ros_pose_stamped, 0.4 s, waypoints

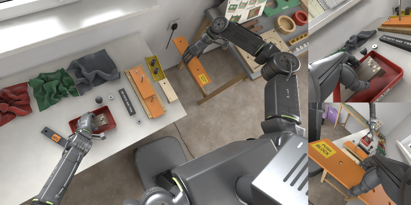R 544 -216 156, -9 -2 -100, -18 98 0, 64, tips 13 0 105, 17 77 106, 3 77 105, -11 76 102, -23 74 92. L 415 343 59, 1 -20 -98, -100 3 -1, 48, tips 13 -10 105, 17 -71 105, 4 -70 105, -10 -70 102, -23 -66 92. Base. Camera 244 231 866, 20 -23 -95, -36 -92 15
right_pose: {position: {x: 0.5444, y: -0.2160, z: 0.1561}, orientation: {x: 0.088, y: -0.995, z: 0.005, w: 0.045}}
right_gripper: {position: 0.0641}
right_thumb: {thumb_x: 0.0133, thumb_y: 0.0001, thumb_z: 0.1051}
right_index: {index_x: 0.0175, index_y: 0.0770, index_z: 0.1058}
right_middle: {middle_x: 0.0030, middle_y: 0.0766, middle_z: 0.1053}
right_ring: {ring_x: -0.0106, ring_y: 0.0759, ring_z: 0.1020}
right_little: {little_x: -0.0233, little_y: 0.0743, little_z: 0.0920}
left_pose: {position: {x: 0.4150, y: 0.3426, z: 0.0591}, orientation: {x: 0.692, y: -0.715, z: 0.074, w: 0.067}}
left_gripper: {position: 0.0479}
left_thumb: {thumb_x: 0.0132, thumb_y: -0.0099, thumb_z: 0.1045}
left_index: {index_x: 0.0172, index_y: -0.0705, index_z: 0.1052}
left_middle: {middle_x: 0.0039, middle_y: -0.0702, middle_z: 0.1053}
left_ring: {ring_x: -0.0103, ring_y: -0.0695, ring_z: 0.1020}
left_little: {little_x: -0.0229, little_y: -0.0660, little_z: 0.0917}
base: {forward: 0.0000, left: 0.0000, turn_left: 0.000}

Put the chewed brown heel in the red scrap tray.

right_pose: {position: {x: 0.5443, y: -0.2161, z: 0.1566}, orientation: {x: 0.088, y: -0.995, z: 0.005, w: 0.045}}
right_gripper: {position: 0.0492}
right_thumb: {thumb_x: 0.0123, thumb_y: 0.0351, thumb_z: 0.1022}
right_index: {index_x: 0.0171, index_y: 0.0576, index_z: 0.1053}
right_middle: {middle_x: 0.0034, middle_y: 0.0658, middle_z: 0.1042}
right_ring: {ring_x: -0.0106, ring_y: 0.0709, ring_z: 0.1021}
right_little: {little_x: -0.0233, little_y: 0.0743, little_z: 0.0922}
left_pose: {position: {x: 0.4150, y: 0.3424, z: 0.0331}, orientation: {x: 0.691, y: -0.715, z: 0.078, w: 0.065}}
left_gripper: {position: 0.0329}
left_thumb: {thumb_x: 0.0155, thumb_y: -0.0477, thumb_z: 0.0925}
left_index: {index_x: 0.0173, index_y: -0.0478, index_z: 0.1012}
left_middle: {middle_x: 0.0034, middle_y: -0.0583, middle_z: 0.1031}
left_ring: {ring_x: -0.0108, ring_y: -0.0640, ring_z: 0.1021}
left_little: {little_x: -0.0236, little_y: -0.0664, little_z: 0.0917}
base: {forward: 0.0000, left: -0.0001, turn_left: 0.000}
